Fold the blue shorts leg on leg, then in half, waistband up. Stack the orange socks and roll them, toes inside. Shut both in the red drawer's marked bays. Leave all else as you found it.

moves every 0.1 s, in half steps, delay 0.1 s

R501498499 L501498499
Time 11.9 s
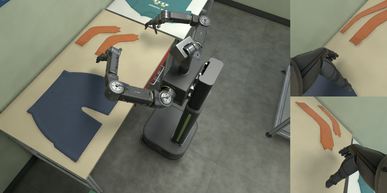C559 R529813591500600500414500551081t513490603i518589604m503590605r489590602l476588586e623783580 L446811502500600500586500449081t513510603i518411604m503410605r489410602l476412586e472763414

E510491
E535471
E566445
E587428
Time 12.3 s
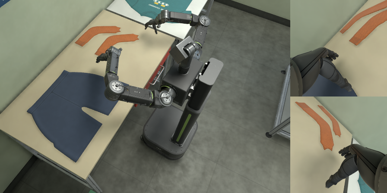C559 R529813591500600500414500551081t513490603i518589604m503590605r489590602l476588586e623783580 L447811502500600500586500449081t513510603i518411604m503410605r489410602l476412586e472763414

L500500497 E588427
E566445
hold
hold
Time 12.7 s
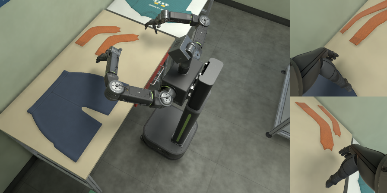C559 R529813591500600500414500551081t513490603i518589604m503590605r489590602l476588586e623783580 L446811502500600500586500449081t513510603i518411604m503410605r489410602l476412586e472763414

hold
hold
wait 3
E511500
E536500
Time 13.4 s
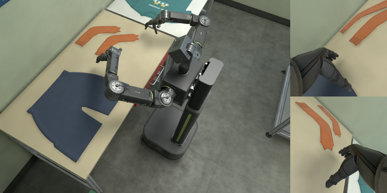C559 R529813591500600500414500551081t513490603i518589604m503590605r489590602l476588586e623783580 L446811502500600500586500449081t513510603i518411604m503410605r489410602l476412586e472763414

E567500
E591500
E595500
E577500
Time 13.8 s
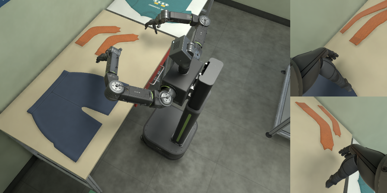C559 R529813591500600500414500551081t513490603i518589604m503590605r489590602l476588586e623783580 L446811502500600500586500449081t513510603i518411604m503410605r489410602l476412586e472763414

hold
hold
hold
hold
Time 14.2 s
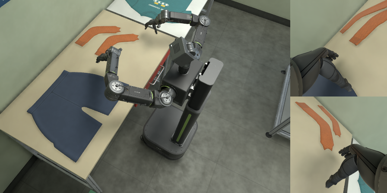C559 R529813591500600500414500551081t513490603i518589604m503590605r489590602l476588586e623783580 L446811502500600500586500449081t513510603i518411604m503410605r489410602l476412586e472763414

hold
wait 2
E506501
E527504
E558508
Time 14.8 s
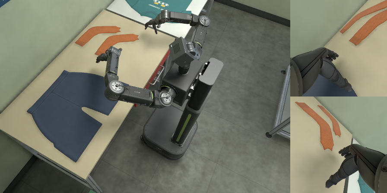C559 R529813591500600500414500551081t513490603i518589604m503590605r489590602l476588586e623783580 L446811502500600500586500449081t513510603i518411604m503410605r489410602l476412586e472763414

E590513
E611516
E616517
E601514
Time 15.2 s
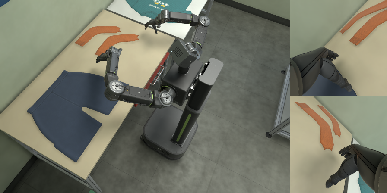C559 R529813591500600500414500551081t513490603i518589604m503590605r489590602l476588586e623783580 L446811502500600500586500449081t513510603i518411604m503410605r489410602l476412586e472763414

E571510
hold
hold
hold
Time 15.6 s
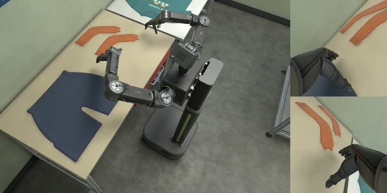C559 R529813591500600500414500551081t513490603i518589604m503590605r489590602l476588586e623783580 L446811502500600500586500449081t513510603i518411604m503410605r489410602l476412586e472763414

hold
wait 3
R500494497 L500494497
R500480497e497480500 L500480497e500482500
R500462497e497462500 L503462497e500466500
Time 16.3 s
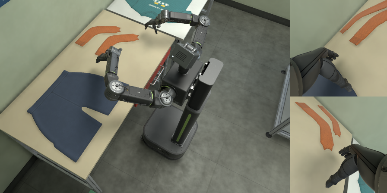C559 R529812591500600500414500551081t513490603i518589604m503590605r489590602l476588586e623783580 L446811502500600500586500449081t513510603i518411604m503410605r489410602l476412586e472763414

R502446496e497450500 L503446497e500452500
R503440497e497446500 L503440497e501448501
R501442499e497448500 L500442497e500450503
R501446499e497450500 L500448497e500452503
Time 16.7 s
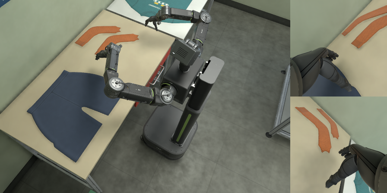C559 R529803591500600500414500551081t513490603i518589604m503590605r489590602l476588586e623775580 L447802502500600500586500449081t513510603i518411604m503410605r489410602l476412586e472756414

R500452497e497452500 L500454497e499454501
R500452497e499452501 L500454497e499454501
R500460497e500452500 L500460497e497454503
R501474499e500464500 L501474499e497466503
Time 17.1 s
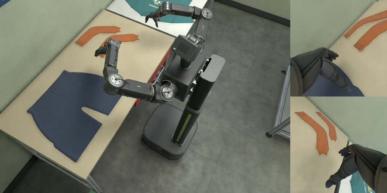C559 R529795591500600500414500551081t513490603i518589604m503590605r489590602l476588586e623767580 L446793502500600500586500449081t513510603i518411604m503410605r489410602l476412586e472747413

L501488499
hold
hold
hold
R502496496
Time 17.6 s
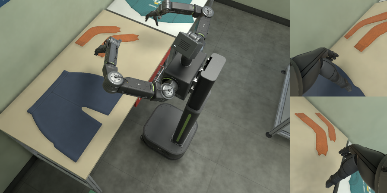C559 R529793591500600500414500551081t513490603i518589604m503590605r489590602l476588586e623763580 L446791502500600500586500449081t513510603i518411604m503410605r489410602l476412586e472743414

B501504503
B503512510
B506522519
B509532528
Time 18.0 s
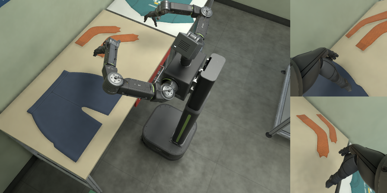C559 R524793588500600499413500549081t513490603i518589604m503590605r489590602l476588586e620763579 L444791498500600499587500451081t513510603i518411604m503410605r489410602l476412586e471743411

B511542536
B513550542
B514555547
B515560551
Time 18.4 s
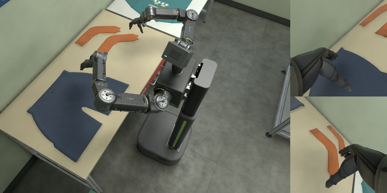C559 R495793565500600500408500539081t513490603i518589604m503590605r489590602l476588586e594762569 L425791466500600500592500461081t513510603i518411604m503410605r489410602l476412586e464743386

B515563554
L502498496 B516565555
B516565555
B515563554
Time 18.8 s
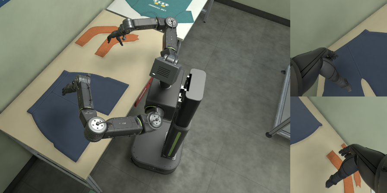C559 R459793528500600500403500524081t513490603i518589604m503590605r489590602l476588586e557763549 L406791419500600500597500476081t513510603i518411604m503410605r489410602l476412586e457743347

B514560551
B513555546
B512547540
B511539534
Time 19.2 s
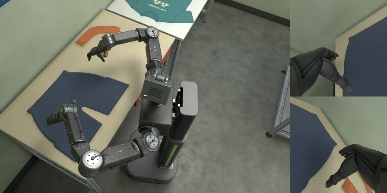C559 R432793489500600500400500509081t513490603i518589604m503590605r489590602l476588586e525763524 L396791373500600500600500491081t513510603i518411604m503410605r489410602l476412586e457743309

B509531527
B506521518
B503510509
hold
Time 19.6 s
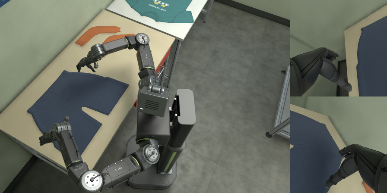C559 R421793470500600500400500502081t513490603i518589604m503590605r489590602l476588586e509763508 L393791352500600500600500498081t513510603i518411604m503410605r489410602l476412586e459743288

hold
hold
hold
hold
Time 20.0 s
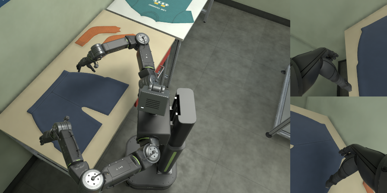C559 R421793470500600500400500502081t513490603i518589604m503590605r489590602l476588586e508763507 L394791352500600500600500498081t513510603i518411604m503410605r489410602l476412586e460743288

hold
hold
hold
E492500
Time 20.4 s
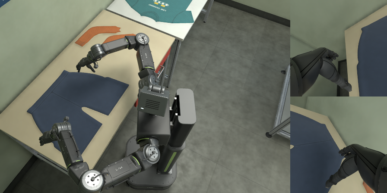C559 R421793470500600500400500502081t513490603i518589604m503590605r489590602l476588586e508763507 L393791352500600500600500498081t513510603i518411604m503410605r489410602l476412586e460743288

E474498
E447497
E416495
E388493
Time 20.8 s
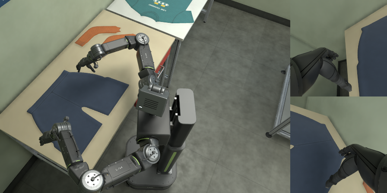C559 R421793470500600500400500502081t513490603i518589604m503590605r489590602l476588586e508763507 L393791352500600500600500498081t513510603i518411604m503410605r489410602l476412586e460743288

E364492
E348491
E339490
E338490
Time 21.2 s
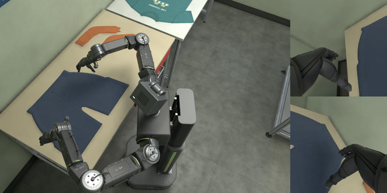C559 R420793470500600500400500502081t513490603i518589604m503590605r489590602l476588586e508763507 L393791352500600500600500498081t513510603i518411604m503410605r489410602l476412586e460743288

E344490
E359491
E381493
E410494
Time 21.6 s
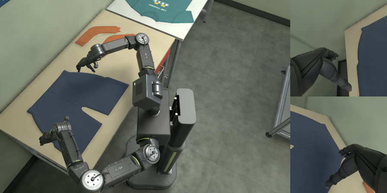C559 R421793470500600500400500502081t513490603i518589604m503590605r489590602l476588586e508763507 L393791352500600500600500498081t513510603i518411604m503410605r489410602l476412586e460743288

E442496
hold
hold
hold
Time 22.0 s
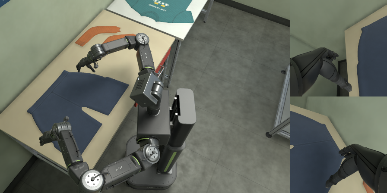C559 R421793470500600500400500502081t513490603i518589604m503590605r489590602l476588586e508763507 L393791352500600500600500498081t513510603i518411604m503410605r489410602l476412586e460743288

hold
hold
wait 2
B504501506
B513503521
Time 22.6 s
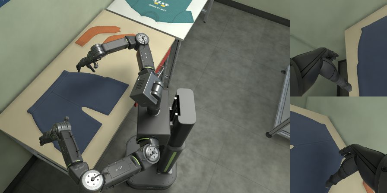C559 R420793470500600500400500502081t513490603i518589604m503590605r489590602l476588586e508763507 L393791351500600500600500498081t513510603i518411604m503410605r489410602l476412586e460743288

B522505537
B527505544
B525505539
B516503525
